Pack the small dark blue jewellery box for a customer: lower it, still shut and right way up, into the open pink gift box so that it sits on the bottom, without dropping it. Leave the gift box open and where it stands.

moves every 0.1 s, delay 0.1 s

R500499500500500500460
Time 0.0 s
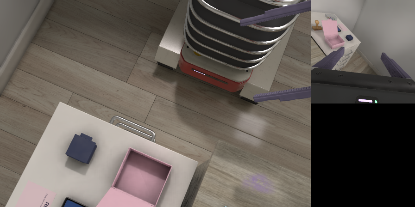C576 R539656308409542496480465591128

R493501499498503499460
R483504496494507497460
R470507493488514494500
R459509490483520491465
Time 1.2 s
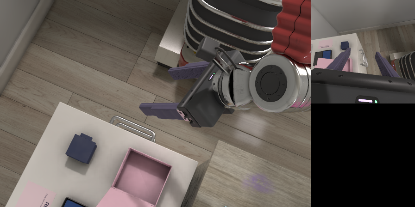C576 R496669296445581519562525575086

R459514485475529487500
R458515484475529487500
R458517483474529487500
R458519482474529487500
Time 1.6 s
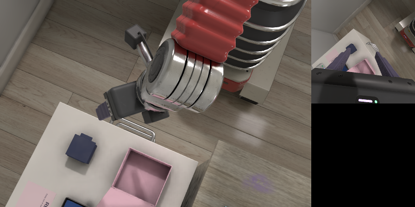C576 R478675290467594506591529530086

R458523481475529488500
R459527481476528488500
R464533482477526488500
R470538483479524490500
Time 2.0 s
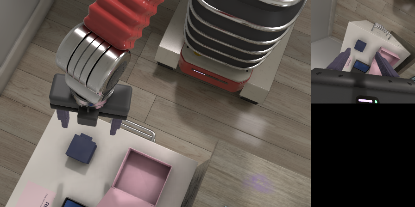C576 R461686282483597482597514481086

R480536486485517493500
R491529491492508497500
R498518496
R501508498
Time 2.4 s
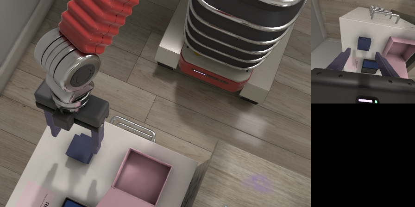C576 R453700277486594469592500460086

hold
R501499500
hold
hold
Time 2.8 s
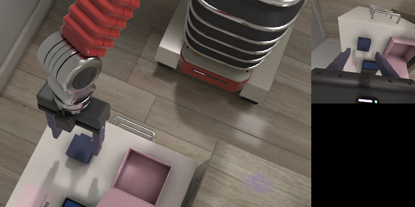C576 R453701276486594468592501460086

hold
R501497501
hold
hold
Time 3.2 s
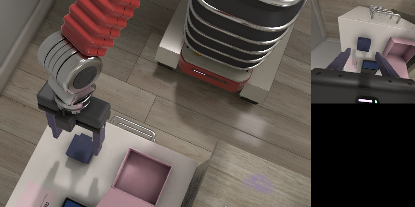C576 R453700277486594468592501461086

hold
R500501500500500500496
R499511498
R499523496500500500496
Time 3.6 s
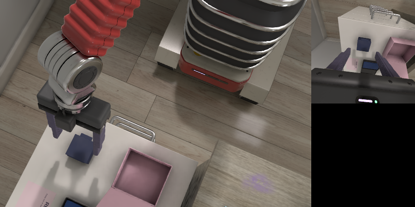C576 R453701276486594468592501461086

R499532494
R498534494499500500496
R498529495
R498519497500501500496
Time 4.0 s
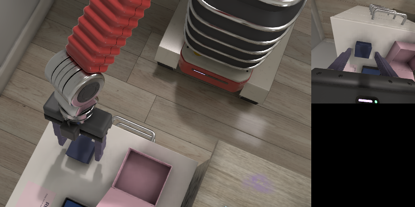C576 R453715274486594468592500461082

R500508498
R500502500500500500496
hold
R500498501500500500496
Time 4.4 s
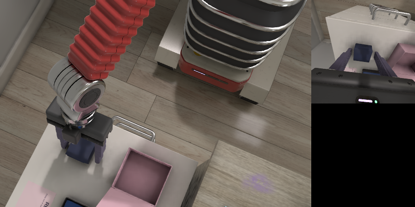C576 R452719273486594468592500460078

hold
R500498500500500500496
hold
R500499500500500500496
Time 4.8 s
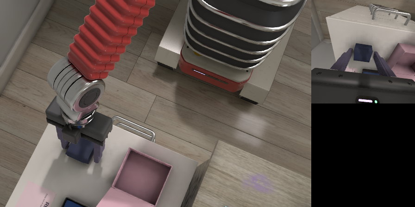C576 R452719273486594469592500460074

hold
hold
R500498501499500500496
hold
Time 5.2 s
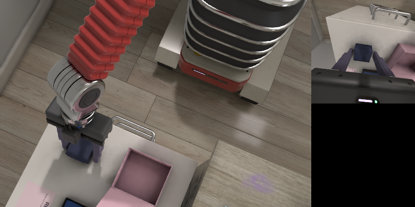C576 R452719273486594468592500460066

R500498500500500500496
R501499500
R501499500500500500496
hold
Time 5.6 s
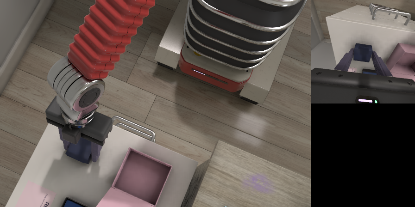C576 R452719273486594468592500460058

R500499500500500500496
hold
R500499501500500500496
hold
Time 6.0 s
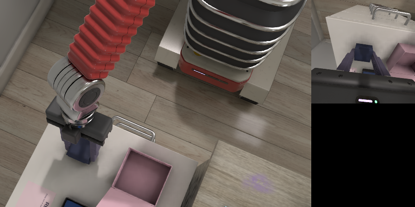C576 R452719273486594468592500460055

R500499501500500500496
R500499500500500500505
hold
hold
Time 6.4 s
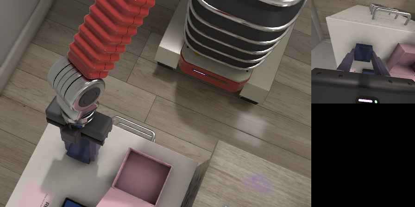C576 R452719273486594468592500460054

R502489500
R504479499
R512468495
R521465491
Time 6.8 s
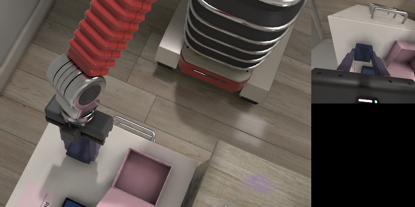C576 R453713273486594468592500460054

R531466486
R538474483
R542482482501501500500
R544488481
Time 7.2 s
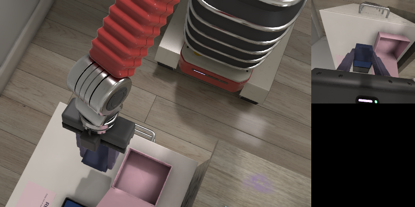C576 R467701267486594468592500460054

R545495480
R543502482
R533508486
R521509491
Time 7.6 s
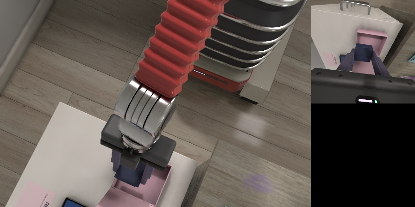C576 R485701259485594469591501459054

R510506496
hold
hold
hold
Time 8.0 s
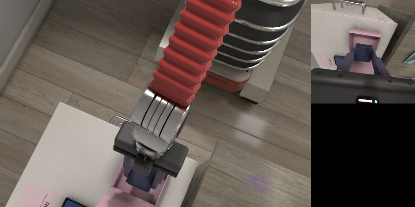C576 R489703257486594469591500459054

hold
R500507500
R499516501
R499523501
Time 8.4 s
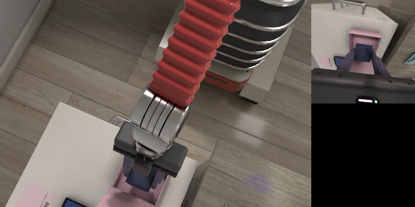C576 R489705257486594469591500459054

R499523500
R500521500
R500515500
R501510501
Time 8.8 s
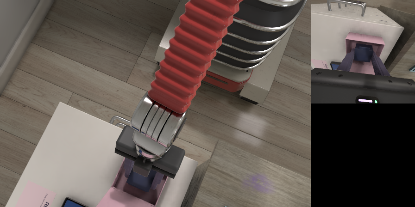C576 R488715257486594469591500459054

R500507501
R500503500
hold
hold
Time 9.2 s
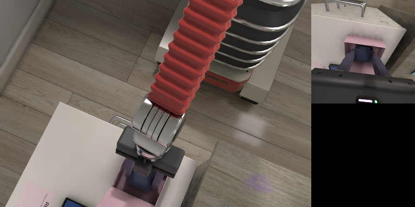C576 R488718257486594468591500459054

R500500501500500500511
hold
hold
hold
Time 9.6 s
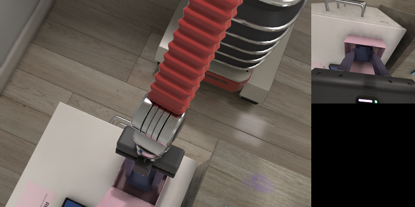C576 R488718257486594468591500460054

hold
hold
R501494500
R501487500
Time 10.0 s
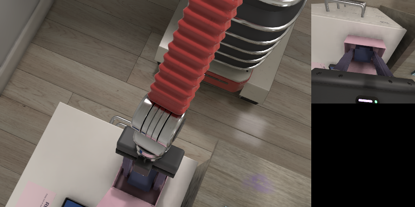C576 R488718257486594469591500459065

R501477502
R501467504
R503460508500500500521
R505456511
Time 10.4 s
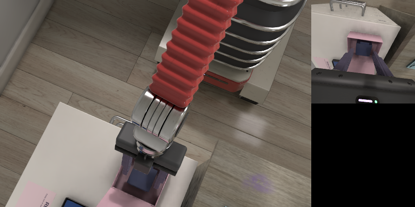C576 R489708258486594468591500459065

R506456514
R507459517
R507466517
R506475514
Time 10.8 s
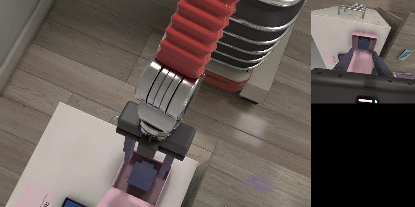C576 R492690264486594468591500459065

R504486509
R502493504
hold
hold
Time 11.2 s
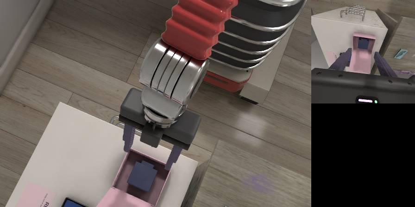C576 R493685267486594468591500459083

hold
hold
hold
hold
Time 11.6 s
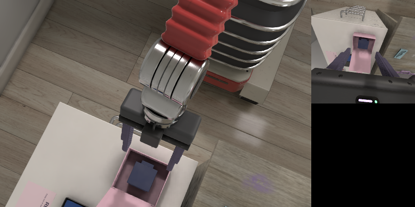C576 R493685267486594468591500459086

hold
hold
hold
hold
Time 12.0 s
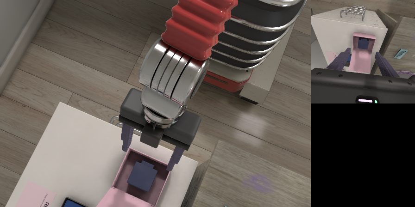C576 R493685267486594468591500459086

hold
hold
hold
hold
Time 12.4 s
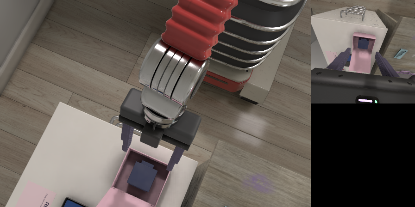C576 R493685267486594468591500459086

hold
hold
hold
hold
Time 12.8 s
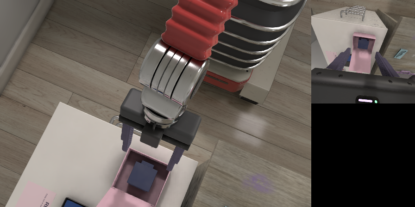C576 R493685267486594468591500459086

done
